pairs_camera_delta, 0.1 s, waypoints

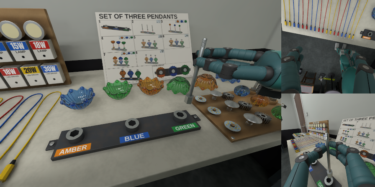R 123 -65 233, -88 -25 40, 47 -47 75, 3, tips 0 -11 145, 12 9 146, -12 9 146. L -424 -50 -16, 0 85 53, 93 -20 31, 126, tips 0 75 145, 12 -74 147, -12 -74 147. Base. Head -18 32. Camera 241, 0 -85 -53

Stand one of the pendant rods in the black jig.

R: position x=-99 y=-5 z=+6 rotation rx=-0.3 ry=-1.6 rz=-1.1 grip=-3 thumb thumb_x=+0 thumb_y=+10 thumb_z=-4 index index_x=+0 index_y=-8 index_z=-3 middle middle_x=+0 middle_y=-7 middle_z=-3 | L: position x=+0 y=+0 z=+0 rotation rx=+0.3 ry=+0.2 rz=+0.2 | base forward=+0 left=+0 turn_left=+0.0 | head pan=+0.3 tilt=-0.3
